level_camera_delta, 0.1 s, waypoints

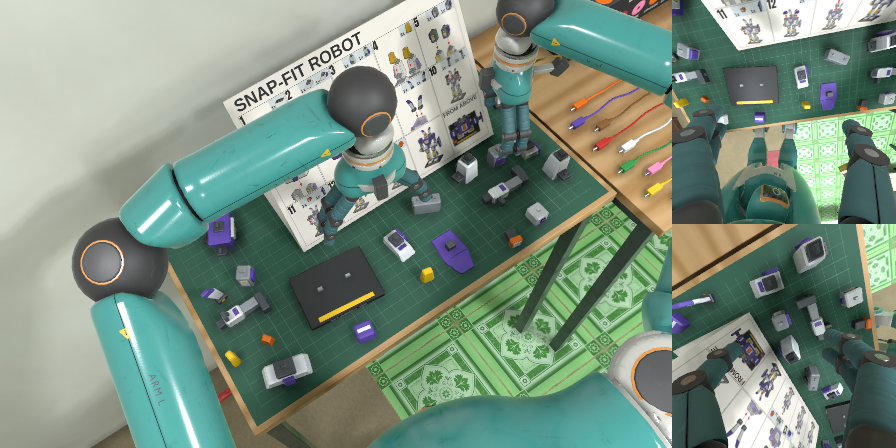R 180 783 590, -1 100 -4, 17 -3 -98, 91, tips 0 -57 146, 12 51 147, -12 51 147. L -28 692 388, 0 100 0, 94 0 34, 126, tips 0 75 145, 12 -74 147, -12 -74 147. Base. Camera 898, -11 88 47, 99 12 0

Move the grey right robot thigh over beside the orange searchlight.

R500512501501501500478t500510500i500485500m500485500 L500500500 B500500500
